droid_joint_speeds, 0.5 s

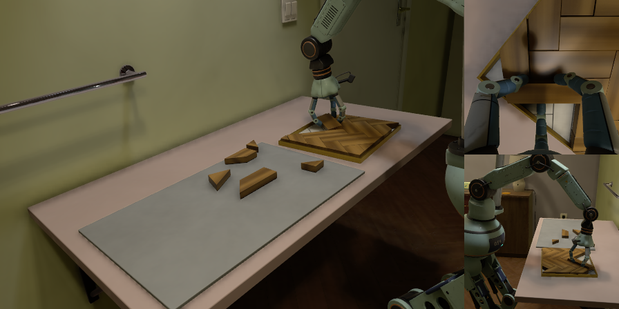R joints -7 51 80 -15 47 -113, 544 29 36, -7 -19 -98, -66 74 -9, 54, tips 0 -33 146, 28 15 146, -35 19 147. Torso joints 268. Base. Camera -490 783 478, 86 -32 -40, -38 -92 -9

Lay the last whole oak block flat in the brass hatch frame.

[0.00, -0.01, 0.00, 0.00, 0.01, 0.00, 0.49, 0.000, -0.035, 0.004, 0.036, 0.014, 0.004, -0.041, 0.026, 0.005, 0.000, 0.000, 0.000, 0.000]
